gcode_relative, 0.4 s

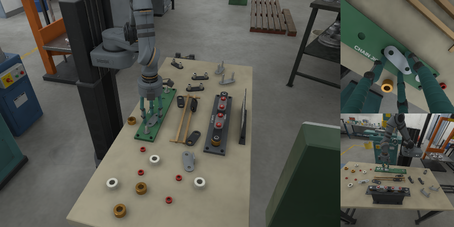R 347 -317 876, -1 1 -100, 98 -18 -1, 56. Base. Camera 652 -1127 1581, -21 76 -62, 97 26 -1

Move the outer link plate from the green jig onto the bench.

G91 G1 X0.0 Y0.0 Z0.0 A0.0 B0.0 C0.0 S43.9
